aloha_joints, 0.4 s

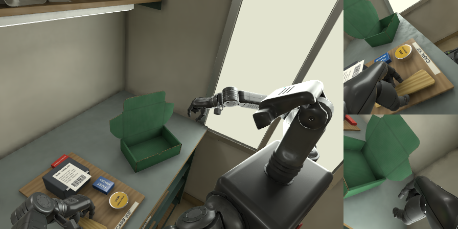R joints 91 66 -84 121 63 -56 33, 488 -221 1017, 20 -1 -98, 87 46 18, 14, tips 15 26 124, 15 67 126, 6 44 74, -10 40 66, -22 39 60. L joints 49 88 -64 102 124 -59 -61, 338 382 877, -16 -8 -98, -46 89 0, 19, tips 15 -22 124, 15 -69 125, 6 -44 73, -10 -40 65, -22 -39 59. Torso joints 290. Base. Camera -60 447 1621, 59 -56 -58, -60 -79 14
[0.856, 1.539, -1.119, 1.784, 2.160, -1.033, -1.066, 0.20, 0.015, -0.022, 0.124, 0.015, -0.069, 0.125, 0.006, -0.044, 0.073, -0.010, -0.040, 0.065, -0.022, -0.039, 0.059, 1.595, 1.153, -1.471, 2.104, 1.099, -0.970, 0.578, 0.15, 0.015, 0.026, 0.124, 0.015, 0.067, 0.126, 0.006, 0.044, 0.074, -0.010, 0.040, 0.066, -0.022, 0.039, 0.060, 0.290, 0.000, 0.000, 0.000]

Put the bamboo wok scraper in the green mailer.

[0.861, 1.546, -1.112, 1.790, 2.165, -1.044, -1.061, 0.04, 0.016, -0.038, 0.121, 0.017, -0.054, 0.122, 0.006, -0.044, 0.069, -0.009, -0.040, 0.061, -0.021, -0.039, 0.055, 1.596, 1.153, -1.470, 2.104, 1.100, -0.971, 0.578, 0.15, 0.015, 0.026, 0.124, 0.015, 0.067, 0.126, 0.006, 0.044, 0.075, -0.010, 0.040, 0.065, -0.021, 0.039, 0.060, 0.289, 0.000, 0.000, 0.000]
